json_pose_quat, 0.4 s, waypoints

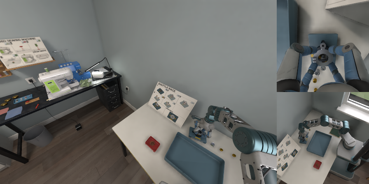R 649 107 820, 0 0 -100, 85 -52 0, 53, tips 0 -34 157, 36 0 157, 0 37 157, -36 0 157. Base. Camera 4 221 1565, 58 53 -62, 67 -74 0
{"arm": {"position": [0.649, 0.107, 0.820], "rotation": [0.000, -0.872, -0.489, -0.001], "gripper": 0.053, "thumb": [0.000, -0.034, 0.157], "index": [0.036, 0.000, 0.157], "middle": [0.000, 0.037, 0.157], "ring": [-0.036, 0.000, 0.157]}, "base": [0.000, 0.000, 0.000]}

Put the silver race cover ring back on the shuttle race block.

{"arm": {"position": [0.650, 0.107, 0.814], "rotation": [0.001, -0.874, -0.486, 0.000], "gripper": 0.038, "thumb": [0.000, -0.026, 0.154], "index": [0.021, 0.002, 0.152], "middle": [0.000, 0.022, 0.152], "ring": [-0.021, 0.002, 0.152]}}
